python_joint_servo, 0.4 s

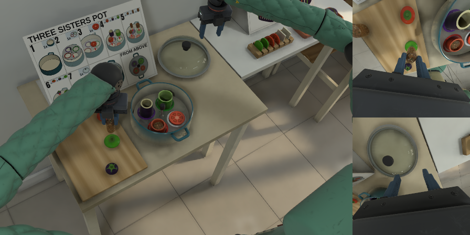R joints 105 25 -96 79 -77 93 -128, 894 -57 961, 0 0 -100, 2 -100 0, 58. L joints -39 114 47 123 108 -85 34, 608 378 937, 0 0 -100, -25 -97 0, 27. Torso joints 458. Base. Camera -20 449 1917, 50 -24 -83, -28 -95 10
right.servo_j([1.840, 0.437, -1.673, 1.374, -1.339, 1.627, -2.226])
right.gripper.move(0.058)
left.servo_j([-0.676, 1.988, 0.828, 2.147, 1.887, -1.479, 0.594])
left.gripper.move(0.027)
torso.move(0.458)
base.move(0.000, 0.000, 0.000)

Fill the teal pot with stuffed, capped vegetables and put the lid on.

right.servo_j([1.841, 0.436, -1.673, 1.376, -1.339, 1.627, -2.223])
left.servo_j([-0.746, 2.196, 0.895, 2.062, 1.975, -1.394, 0.667])
left.gripper.move(0.025)
